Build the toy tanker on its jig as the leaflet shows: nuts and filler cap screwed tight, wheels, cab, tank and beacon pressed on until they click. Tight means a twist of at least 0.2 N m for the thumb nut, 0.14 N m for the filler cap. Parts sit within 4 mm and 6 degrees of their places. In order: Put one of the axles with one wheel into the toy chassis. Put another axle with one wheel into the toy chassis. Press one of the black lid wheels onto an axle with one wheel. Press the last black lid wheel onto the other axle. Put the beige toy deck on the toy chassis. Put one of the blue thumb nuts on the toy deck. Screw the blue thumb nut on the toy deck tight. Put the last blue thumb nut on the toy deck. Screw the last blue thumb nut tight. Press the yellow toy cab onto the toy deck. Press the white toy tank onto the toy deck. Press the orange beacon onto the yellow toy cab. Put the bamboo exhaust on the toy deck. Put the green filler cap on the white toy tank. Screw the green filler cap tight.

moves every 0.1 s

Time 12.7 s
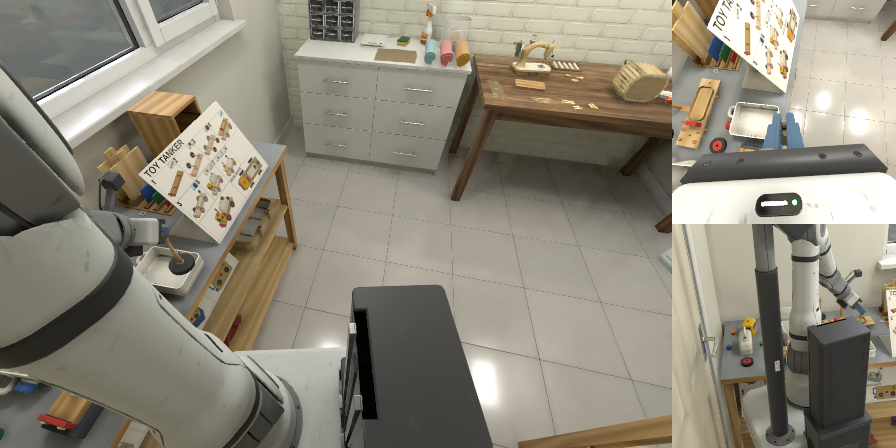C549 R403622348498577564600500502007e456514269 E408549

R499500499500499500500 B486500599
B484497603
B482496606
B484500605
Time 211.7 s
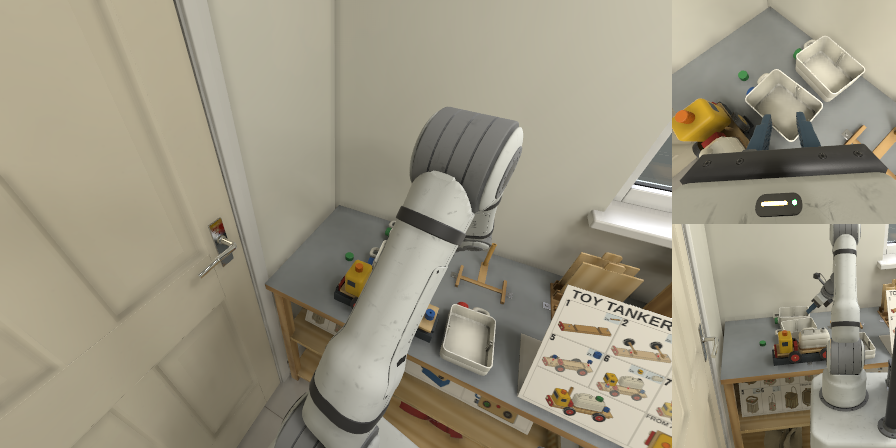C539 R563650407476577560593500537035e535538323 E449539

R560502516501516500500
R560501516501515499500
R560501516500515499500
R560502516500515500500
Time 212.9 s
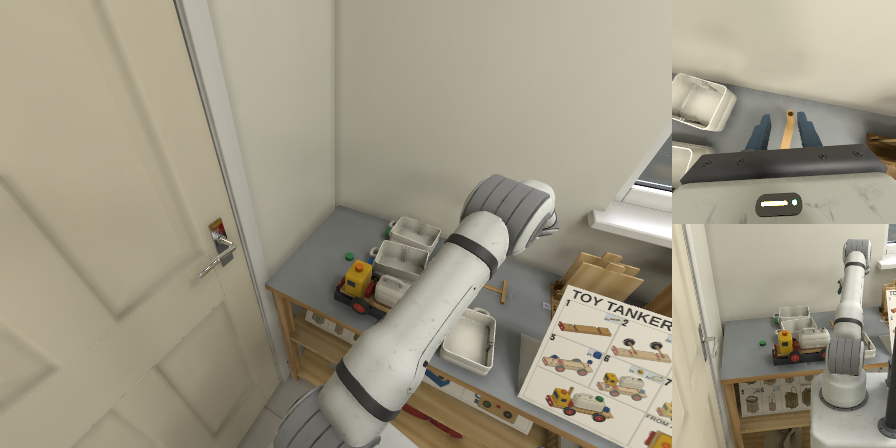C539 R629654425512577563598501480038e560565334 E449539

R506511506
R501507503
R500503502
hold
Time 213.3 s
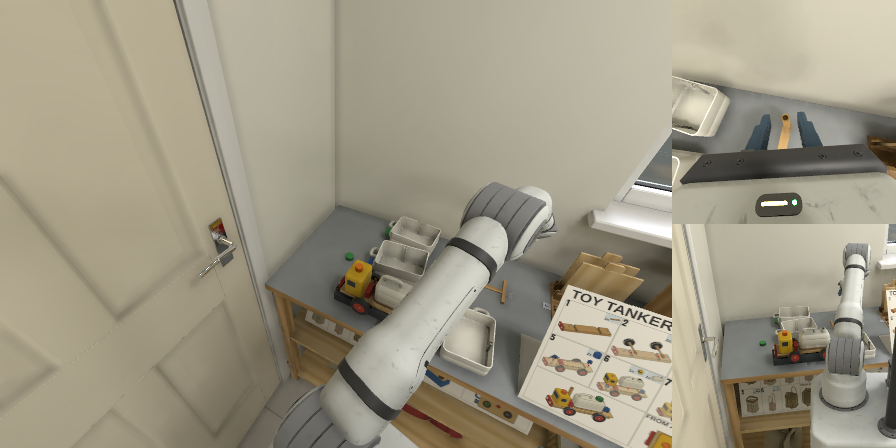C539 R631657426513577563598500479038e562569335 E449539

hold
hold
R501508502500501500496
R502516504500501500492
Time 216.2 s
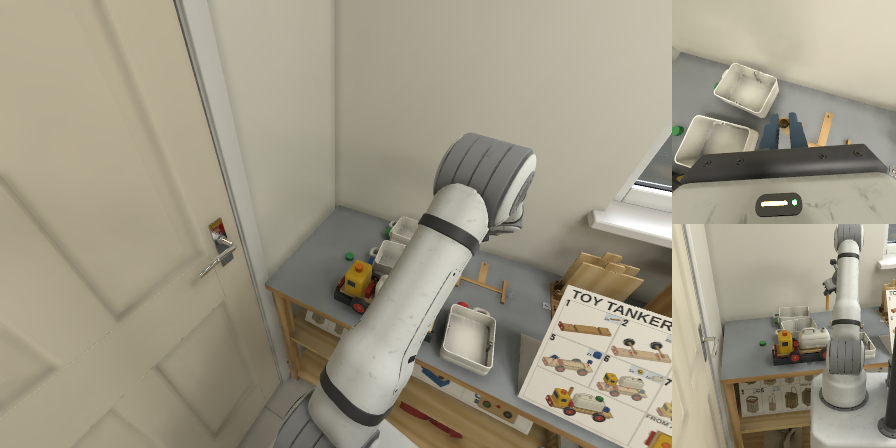C539 R595645420504575566600501493013e545547328 E449539

R441492481500493502500
R441492482500492501500
R442492482500492500500
R442493482500492500500
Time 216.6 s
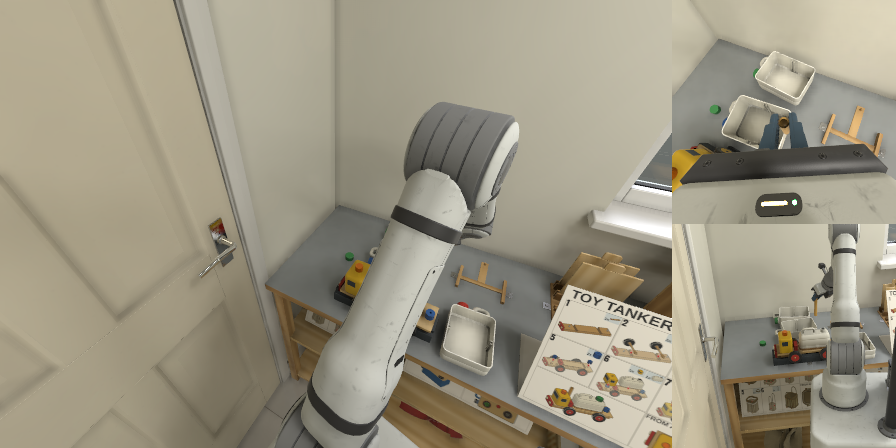C539 R570642412496575566600502504013e532535321 E449539

R442494482500492500500
R442494481500491499500
R444496481501491499500
R447498482501492499500
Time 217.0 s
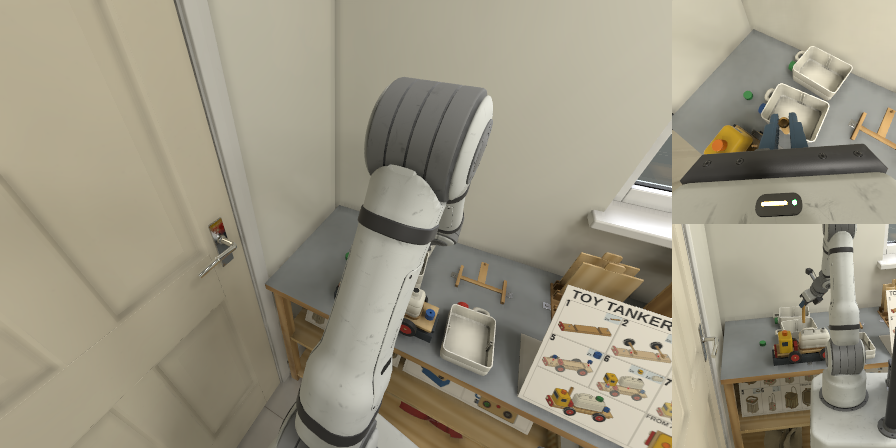C539 R548640405490574566599500514013e520527313 E449539

R454501483500492499500
R460504484500493499500
R468509487499494499500
R476513490498495500500
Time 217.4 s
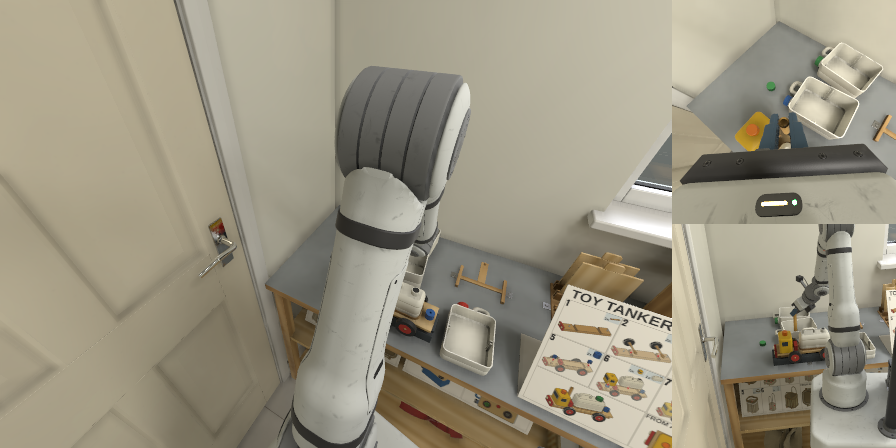C539 R529642397485575565597498525013e513524309 E449539

R486514494
R495513497498499501500
R499508499
R500503500
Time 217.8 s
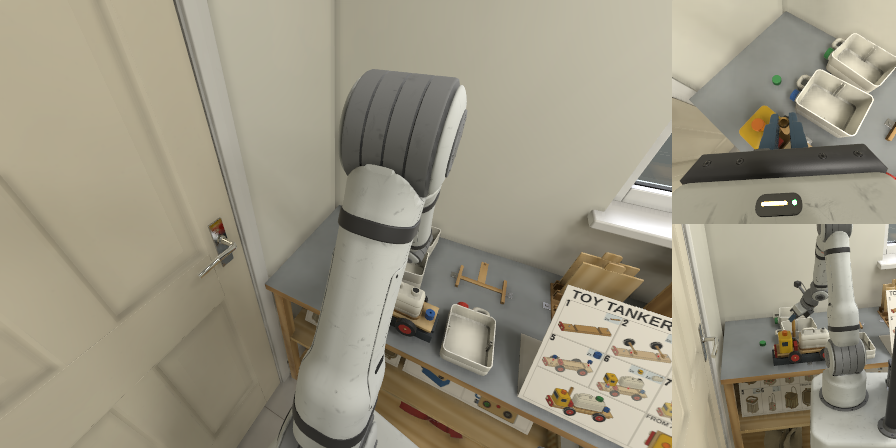C539 R527647396483576563596500527013e513525312 E449539

R500501500
hold
hold
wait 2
R500501500
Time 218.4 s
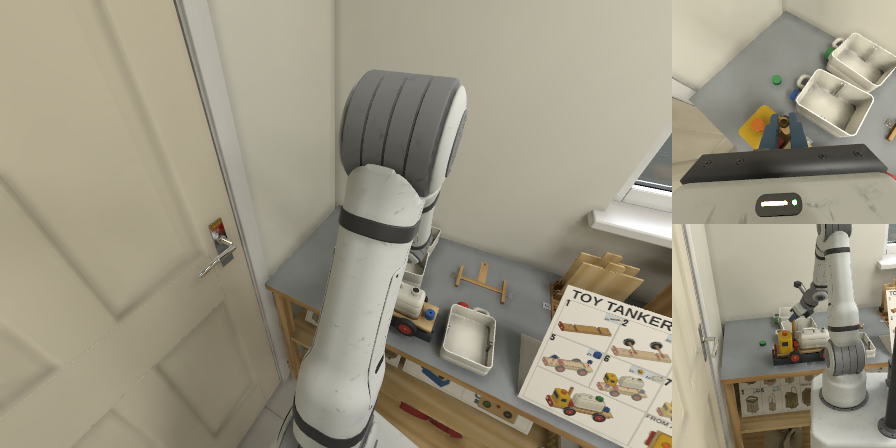C539 R527647396483576563596500527013e514526312 E449539

R501503500
R501505500
R500506500
R500505500
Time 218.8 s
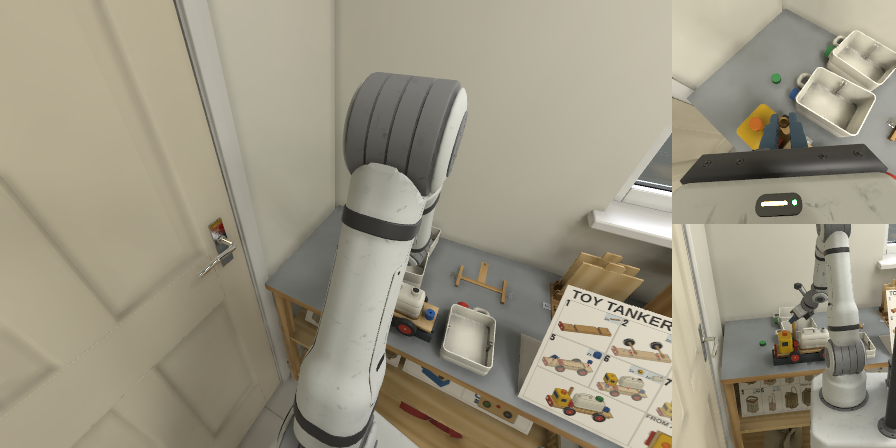C539 R527649396483576563596500527013e514526314 E449539

R500505500
R500505500
R500506500
R500506500
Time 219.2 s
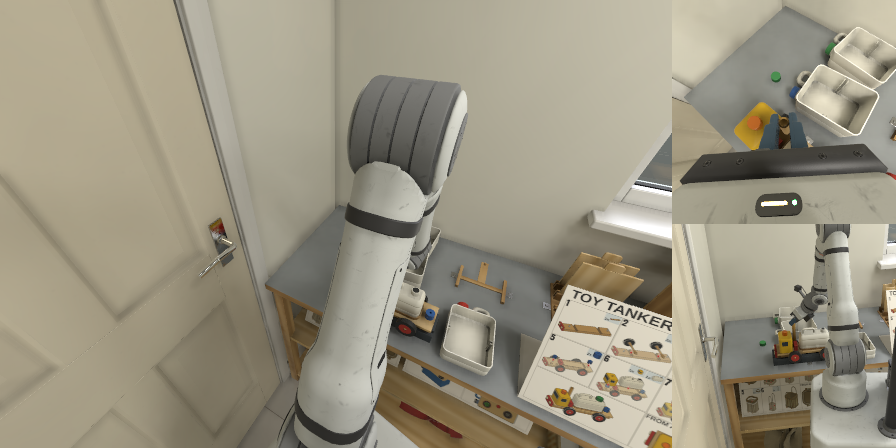C539 R527651396483576563596500527013e515527316 E449539

R500505500
R500505500
R500505500
R500505500
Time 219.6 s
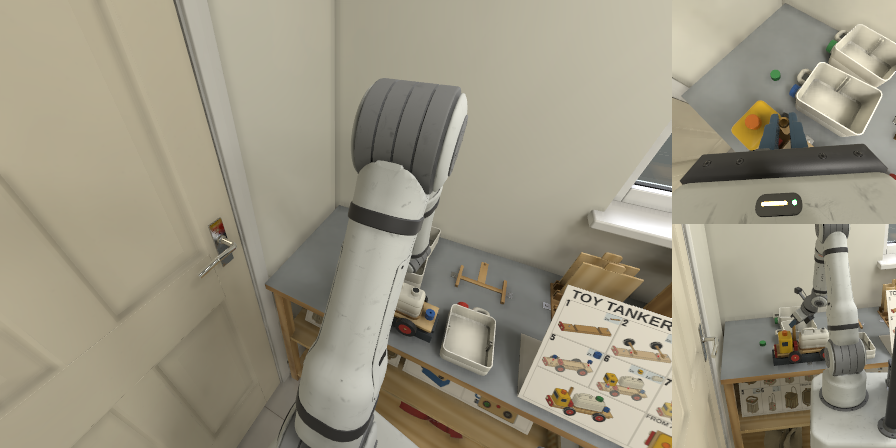C539 R527653396483576563596500527013e516528318 E449539

R500505500
R500505500
R500506500
R500506500
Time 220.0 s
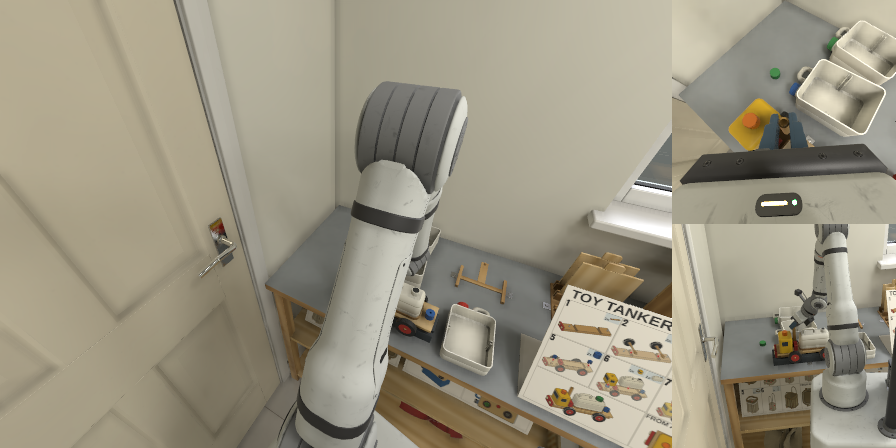C539 R527656396483576563596500527013e517530320 E449539

R500506500
R500504500
R500500500
hold
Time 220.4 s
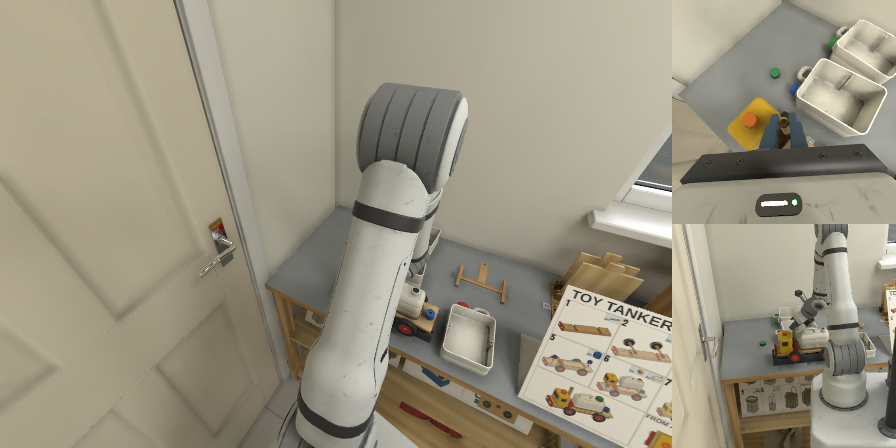C539 R527657396483576563596500527013e518530320 E449539

hold
hold
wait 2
R500500500500500500511
hold
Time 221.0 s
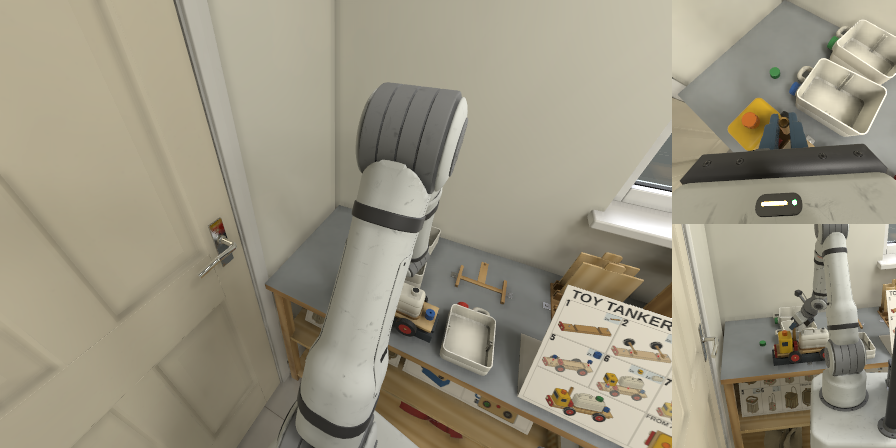C539 R527657396483576563596500527013e518530320 E449539

hold
hold
hold
hold
R501485497501499499500
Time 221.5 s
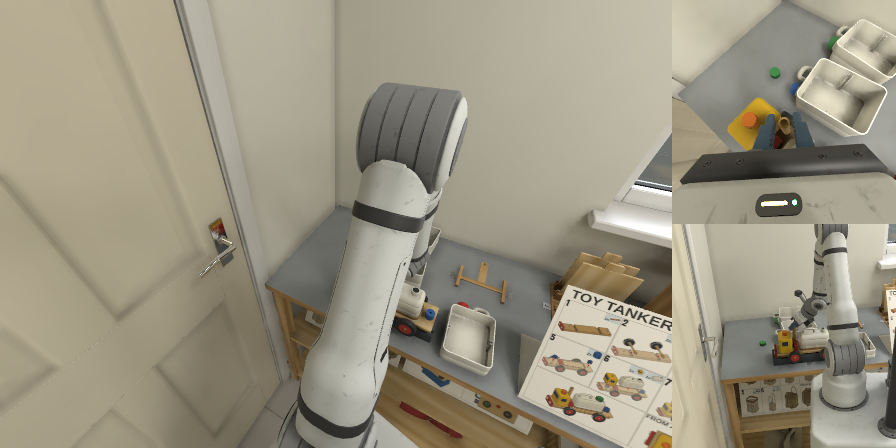C539 R527656396483576563596500527024e518530320 E449539

R502471497503497497504
R501467505505488490500
R501472517506477482509
R500479526506471478500
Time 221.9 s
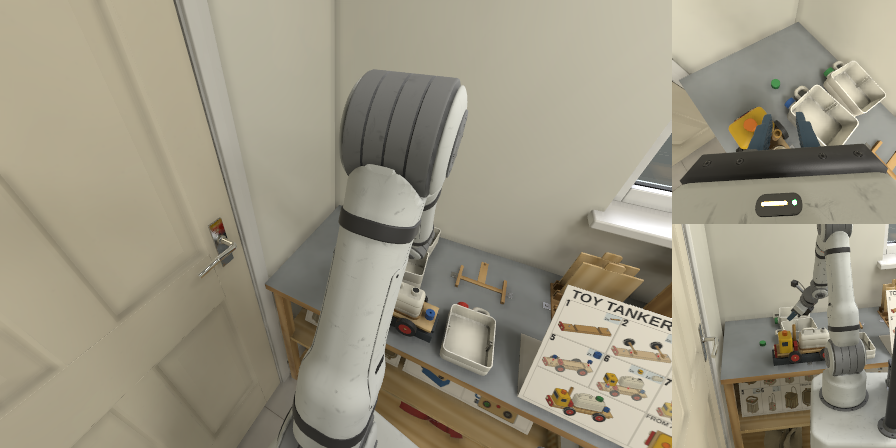C539 R528643400482574565585479548033e514526312 E449539

R500484528505469477505
R500487529504468477500
R500488529504469476504
R500488528504469476500
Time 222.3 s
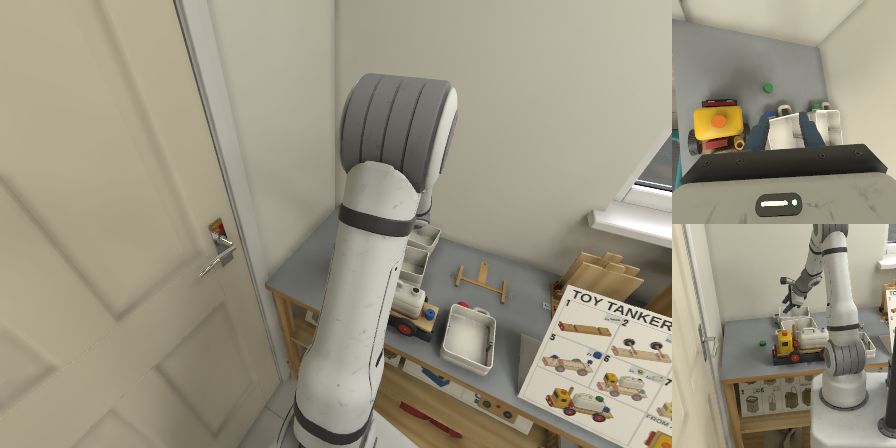C539 R528637413479577560541451577043e513527316 E449539

R499487527504469476504
R498487528504470475500
R496488528504470475504
R495488529504470475500
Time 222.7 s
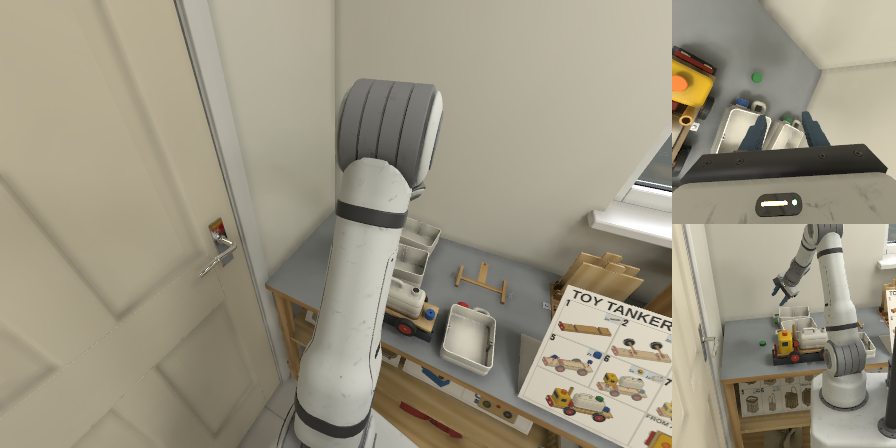C539 R527633423482581556490442581050e512529321 E449539

R493488529504470475500
R490488529504470475500
R487487529504471474503
R484488529504471474500
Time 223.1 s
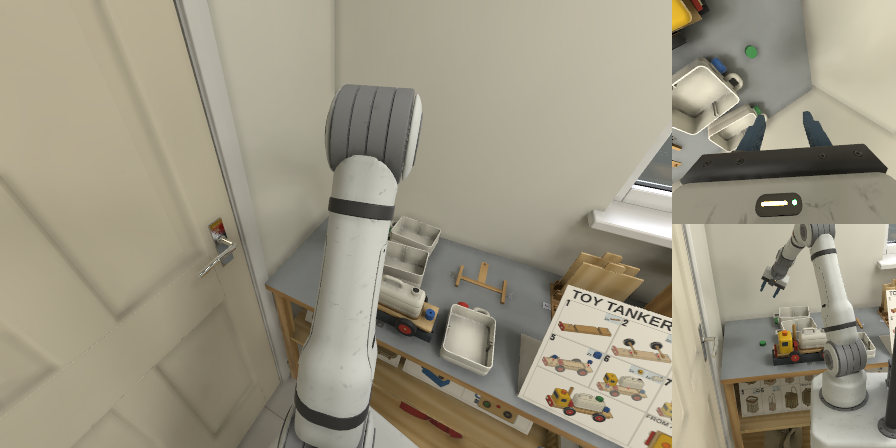C539 R523627436489583554435453560053e509532327 E449539

R480488530504471474500
R477490528503471474500
R476493525502471474500
R479499519501471473500
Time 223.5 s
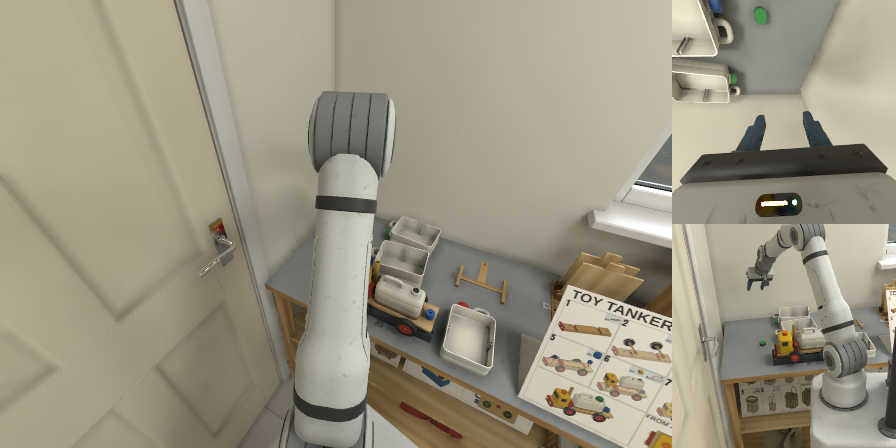C539 R513623448498584555404484521053e504535332 E449539

R484507512499472472500
R488512506497473472500
R490516502495473473500
R493519498493473473500
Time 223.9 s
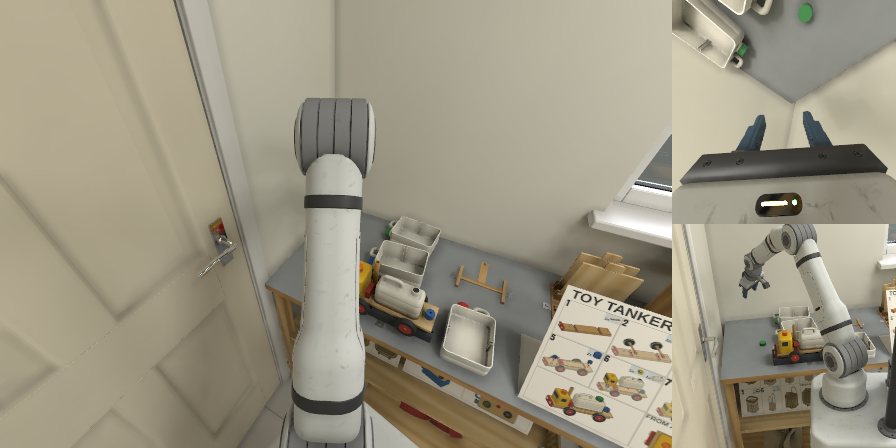C539 R507629451512584552408530473053e498537337 E449539

R496521495492473473500
R497524492491472473500
R499526490489472473500
R500527489488473474500
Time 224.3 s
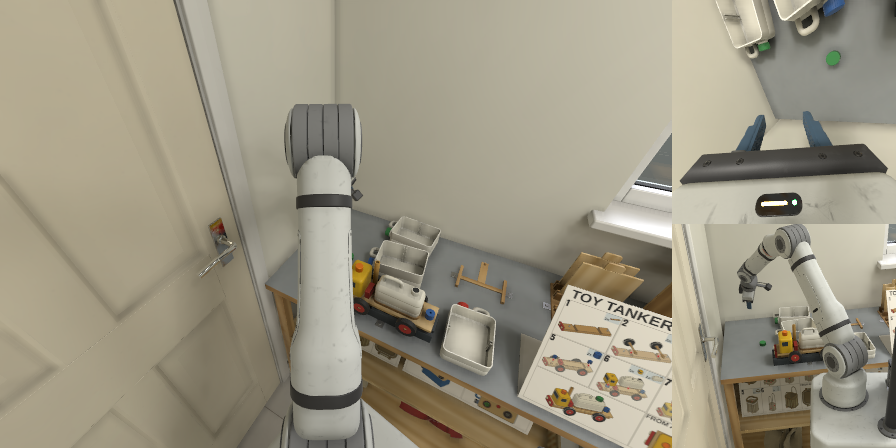C539 R506640448525584548446553435053e494540341 E449539

R501529488488473475500
R501529487488472475500
R501529487487472476500
R501528487487471477500
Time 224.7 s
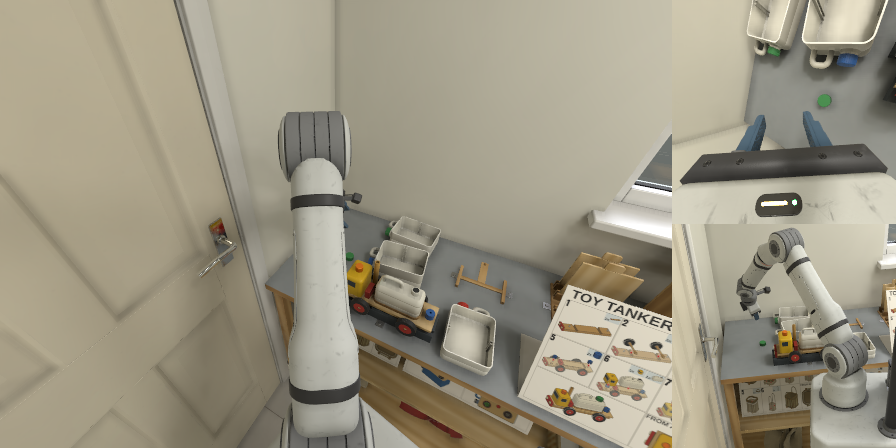C539 R507651443536582546493551414053e491544345 E449539

R501529487487471477500
R501528487487471478500
R501528488486472480500
R501526489487475482500
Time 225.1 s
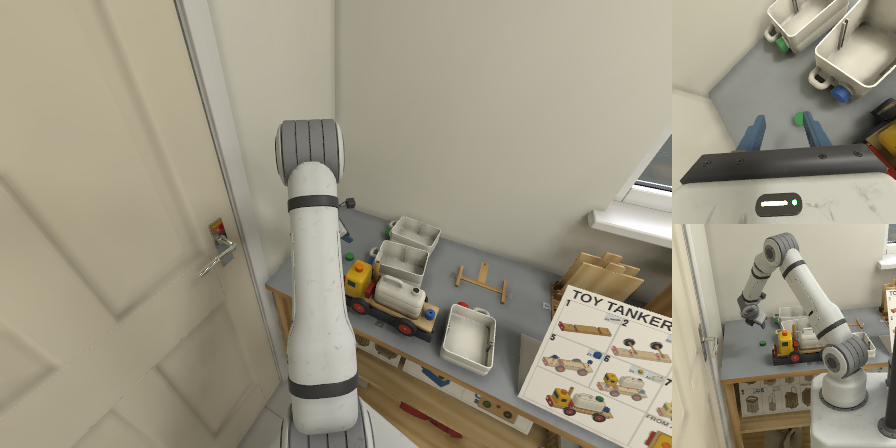C539 R507665437542578547550523417053e489548349 E449539

R500524491489478484500
R501524494491481488500
R502523496492485491500
R503519498495492494500
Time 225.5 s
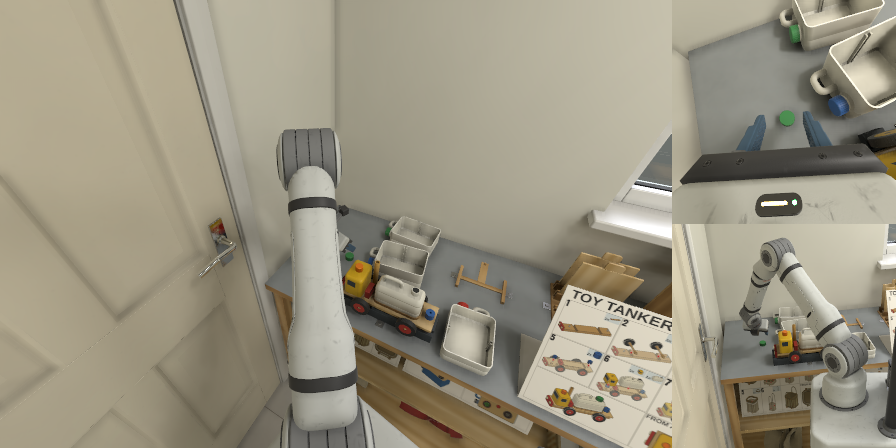C539 R507675435544576548572502431053e488553354 E449539

R503515501498497497500
R502509502
R501504501
R500500500
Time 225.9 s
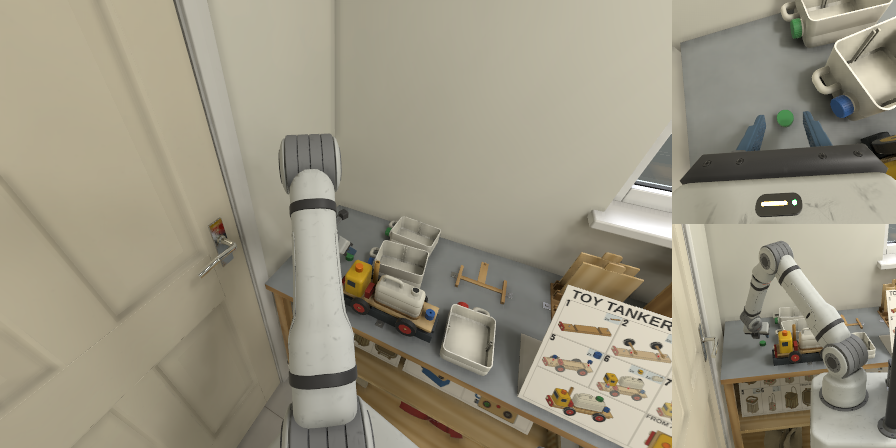C539 R508679435544576547573500432053e488557356 E449539

hold
hold
R503507502499499500497
R505514504499499500493
R505518506
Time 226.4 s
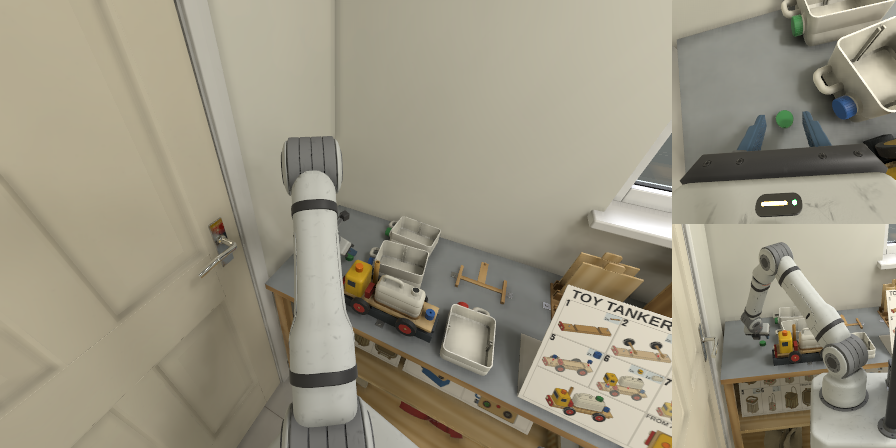C539 R509681436544577547574499433047e489559358 E449539

R505517505500500500496
R505515504
R504513503
R502510502
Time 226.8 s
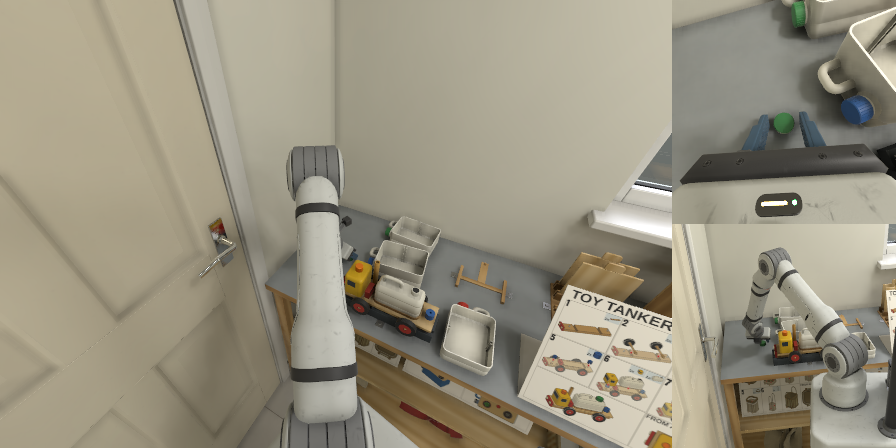C539 R511688438544577547574499433043e490564362 E449539

R501506502
R501503501
R500501500500500500477
R500500500
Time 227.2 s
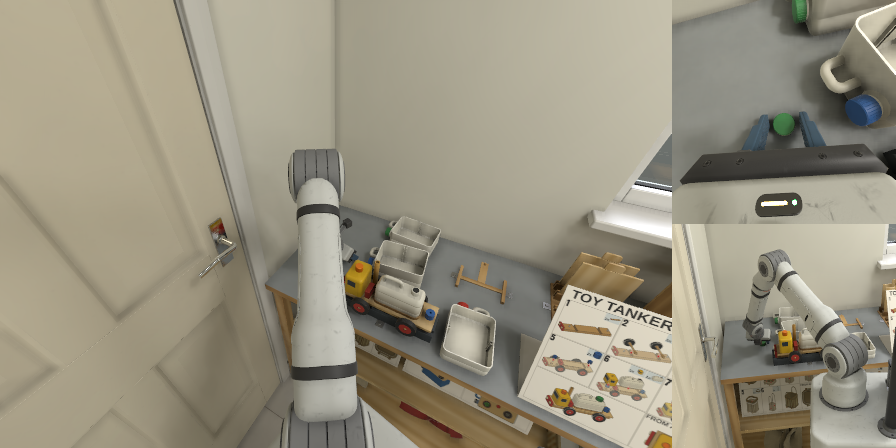C539 R512690439544577547574499433042e490566363 E449539

hold
hold
hold
hold
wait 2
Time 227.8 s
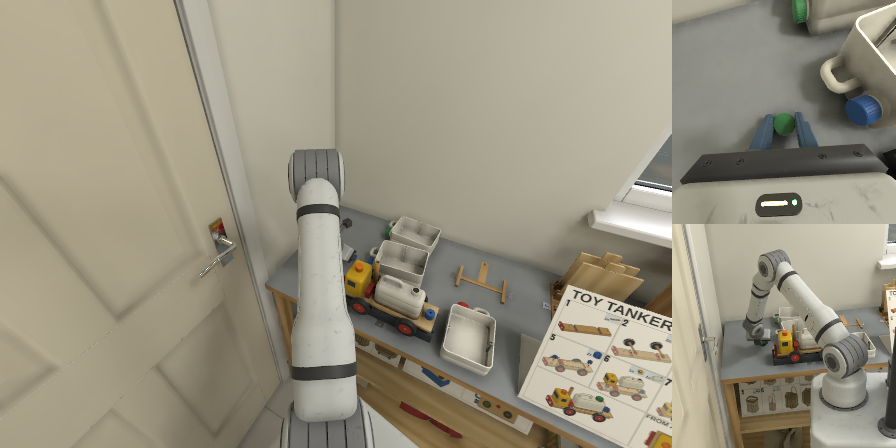C539 R512690439544577547574499433030e490566363 E449539

R501487499
R502472497500501500500
R507459489500503501500
R512454481500505500500
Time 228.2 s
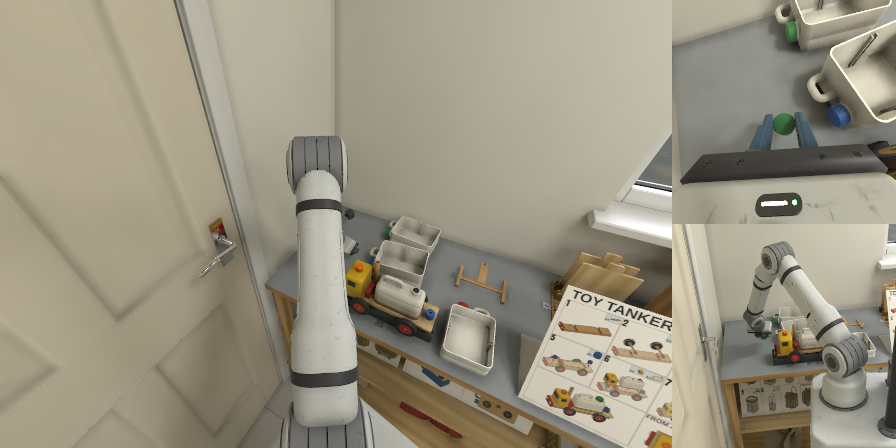C539 R514677435545577546572500431030e491558357 E449539

R516450475500506500500
R518449471500507500500
R520450469499509500500
R521452466499510500500
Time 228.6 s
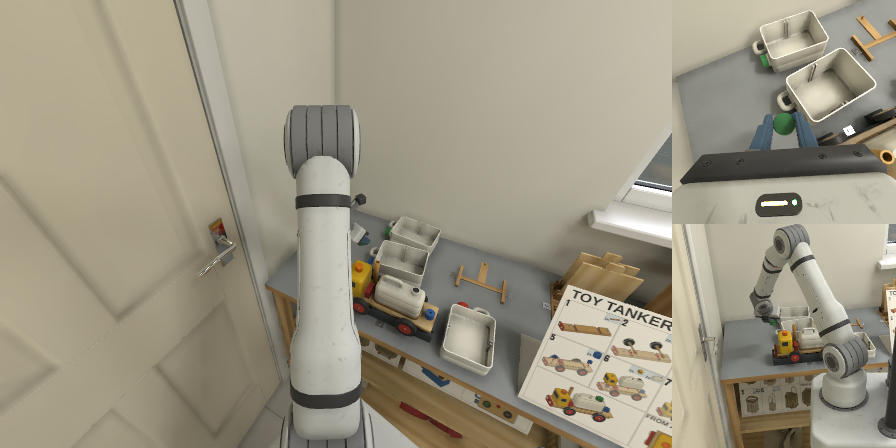C539 R522655423549577541564500423030e494541341 E449539

R522458461499513499500
R524464456500517499500
R526476450500521500500
R527487446499524500500
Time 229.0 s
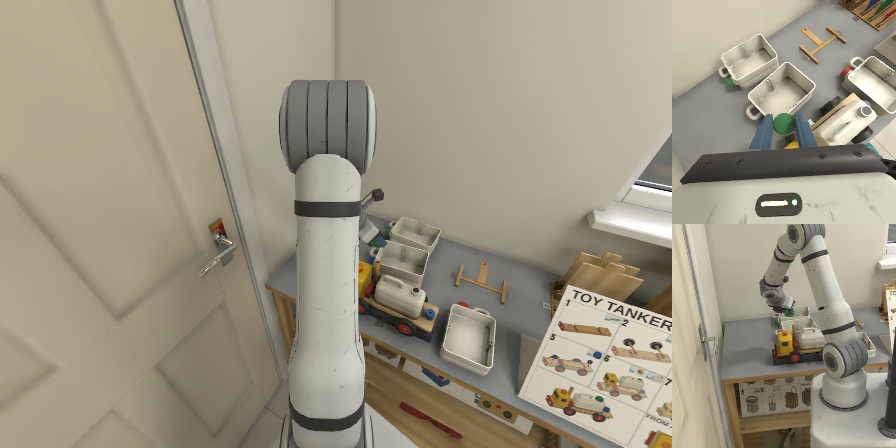C539 R532642403558577527541500409030e497530325 E449539

R526496445499524500500
R524501448499523500500
R522505453499520499500
R519508459499516499500
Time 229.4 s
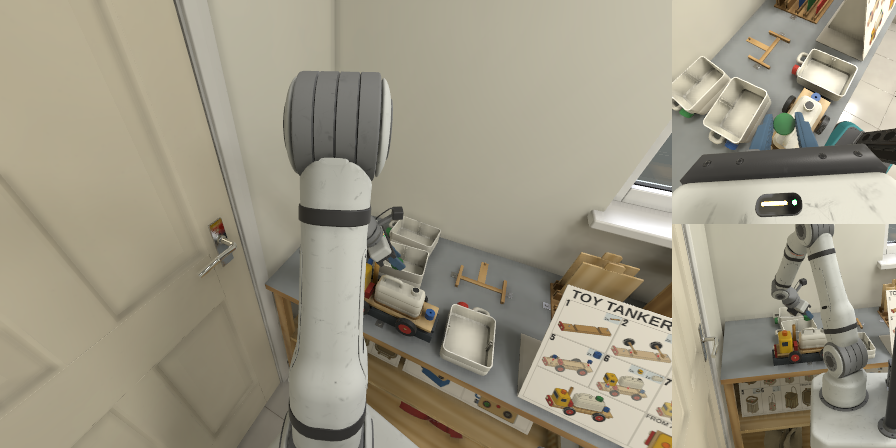C539 R542643382564577507511500401030e499527318 E449539

R515512468499511500500
R512515476499507500500
R507515487
R502513495500501500500
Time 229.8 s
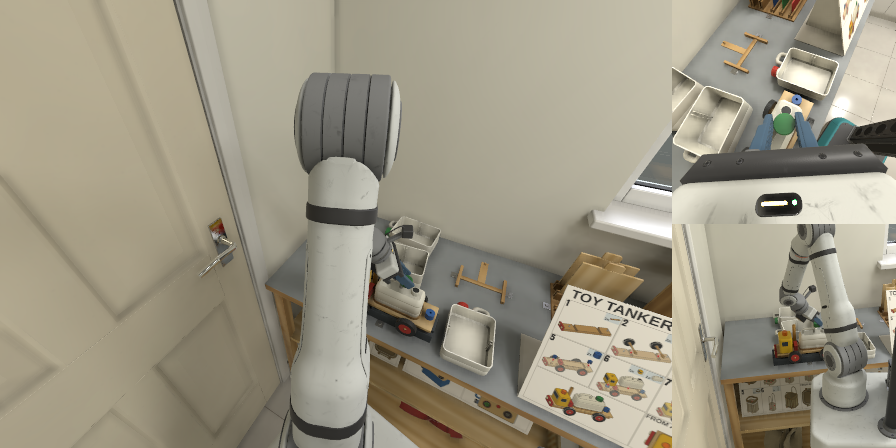C539 R547649373564577501503499400030e502527319 E449539

R500509499
hold
R500501500
hold
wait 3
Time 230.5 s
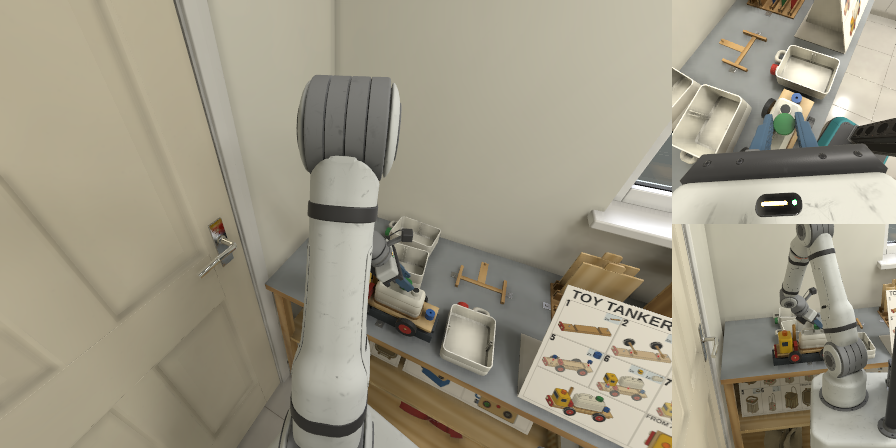C539 R547651373564577501503499400030e502528321 E449539

R508501499
R516501498500501500500
R517502499
R514503499
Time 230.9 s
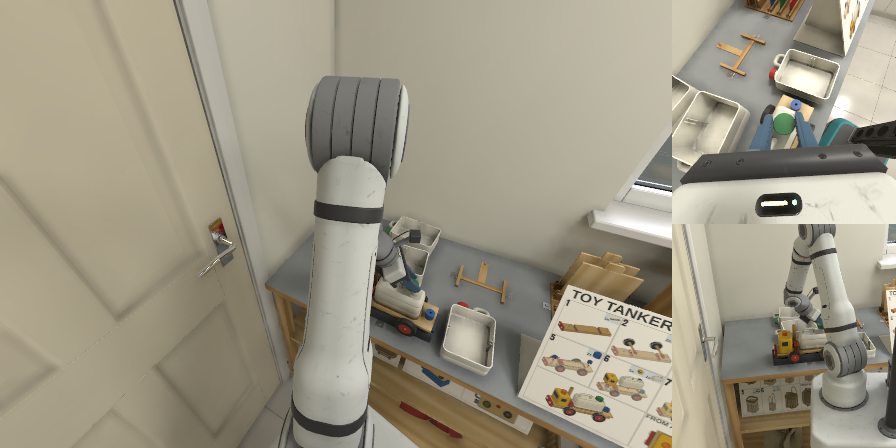C539 R552651372564577500502499400030e504529322 E449539

R509505500501500499500
R504506500
hold
R500501500
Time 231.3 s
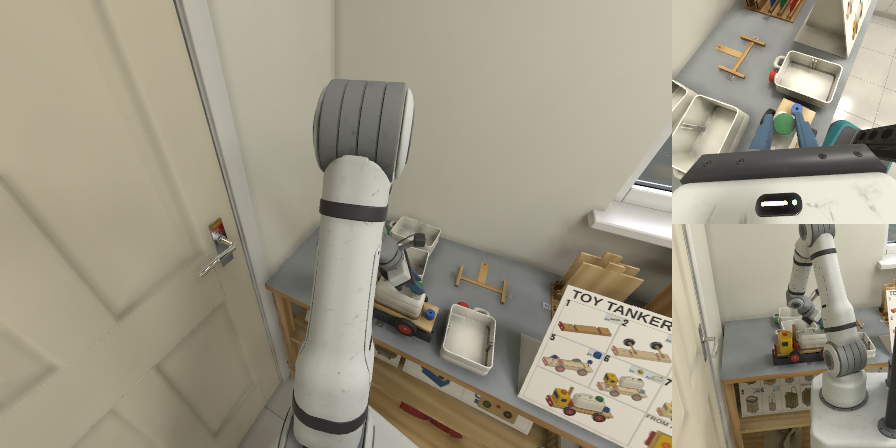C539 R554653372564576501502500400030e506530324 E449539

hold
hold
hold
R500502500499500500500
R500503500
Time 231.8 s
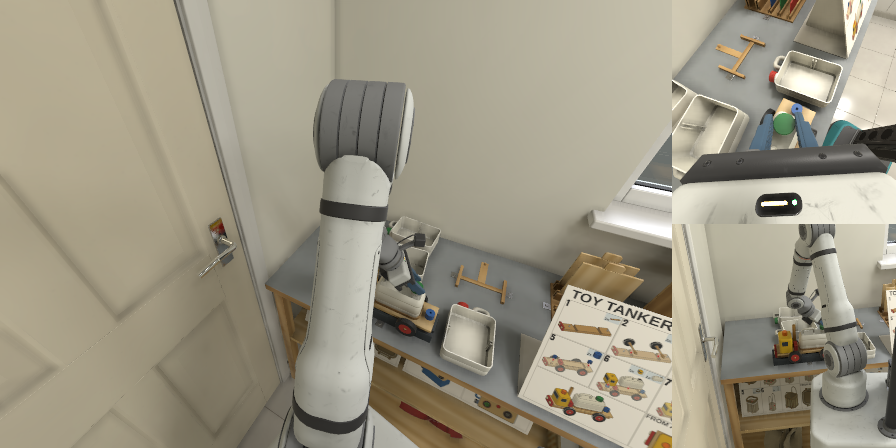C539 R554654372565576501502499400030e506530324 E449539

R500503500
R500503500
R500504500
R500504500
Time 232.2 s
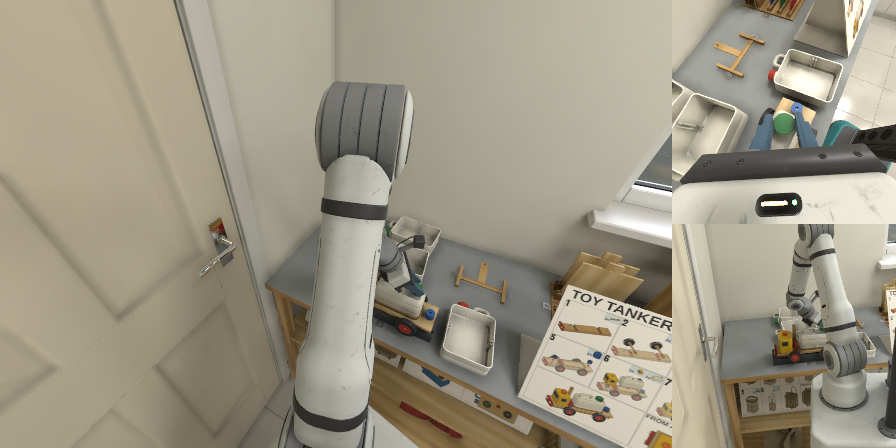C539 R554655372565576500502499400030e506531326 E449539

R499503500
R500503500
R500504500
R500500500
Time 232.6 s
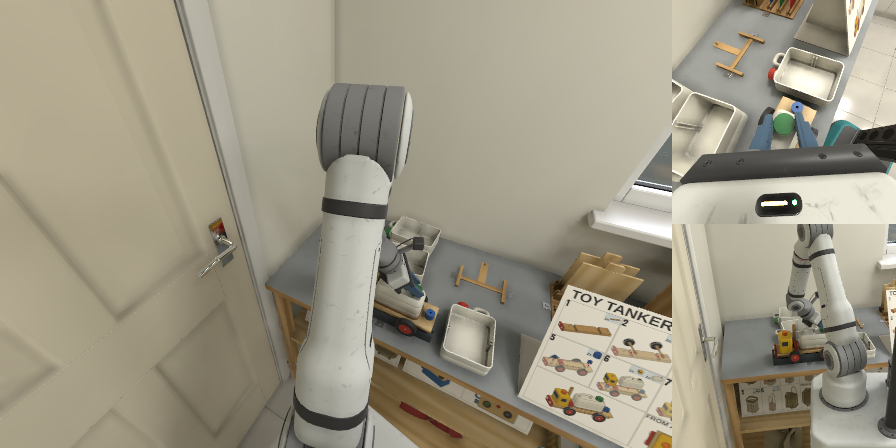C539 R554656373565576501502499400030e507531327 E449539

hold
hold
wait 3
R500500500500500501510
hold
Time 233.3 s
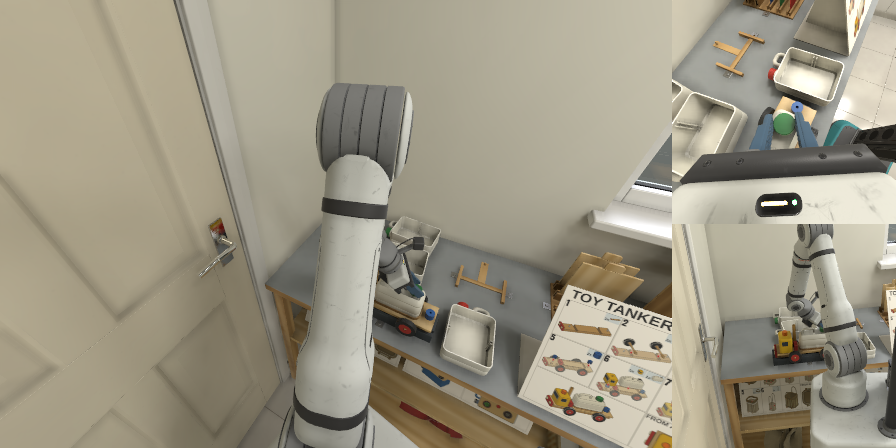C539 R554656372565576501502499400030e507531326 E449539

hold
hold
hold
R500501500500500505500
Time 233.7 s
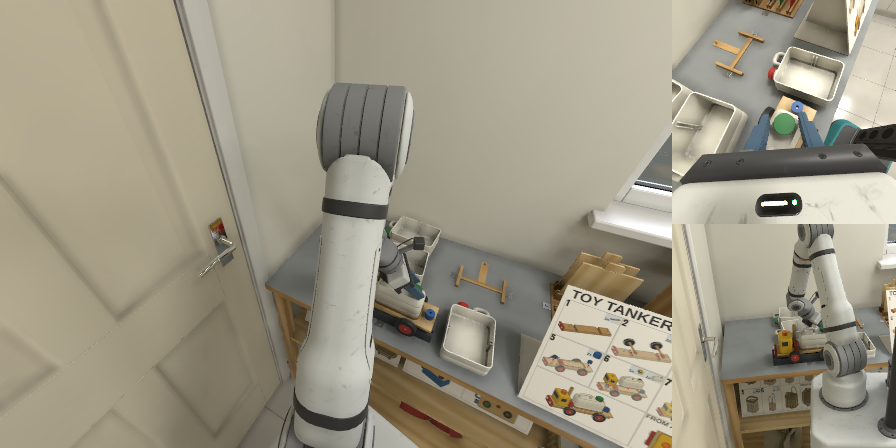C539 R554656372564577501502499400040e507531326 E449539

R499502500500500513500
R499501500499493516500
R499500501498481514500
R498500501498474512500
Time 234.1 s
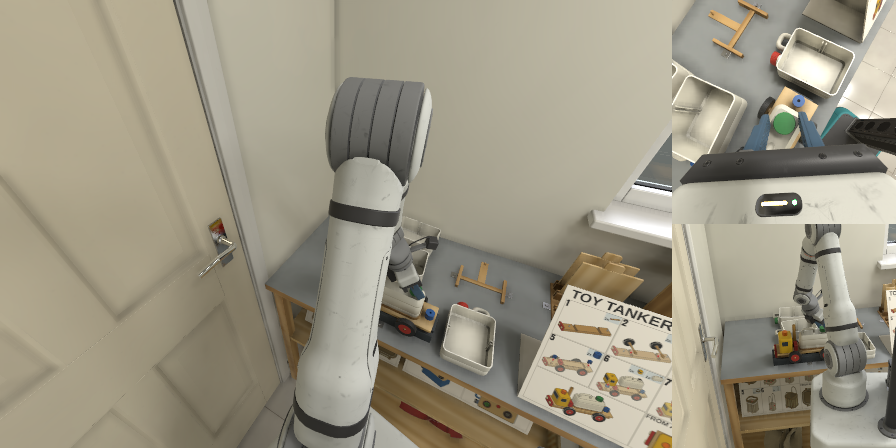C539 R554657372549587504510499401040e510528320 E449539

R498500501498472511500
R499501501497474510500
R500501501497477508500
R500501501496478507500
